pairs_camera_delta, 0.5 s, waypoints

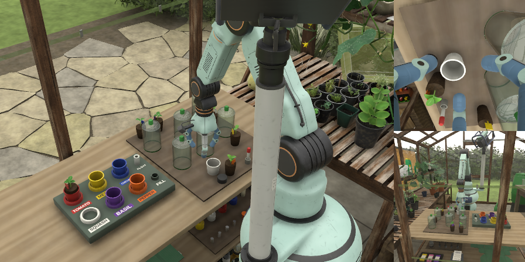R 22 57 1482, -2 80 60, -7 -60 80, 61, tips 0 -39 146, 33 19 146, -33 19 147. Base. Camera 1076, 1 -80 -60

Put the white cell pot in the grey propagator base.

position x=+38 y=+35 z=+39 rotation rx=+0.0 ry=-0.6 rz=-1.0 grip=+1 thumb thumb_x=+0 thumb_y=+0 thumb_z=+0 index index_x=+0 index_y=+0 index_z=+0 middle middle_x=+0 middle_y=+0 middle_z=+0 | base forward=+0 left=+0 turn_left=+0.0
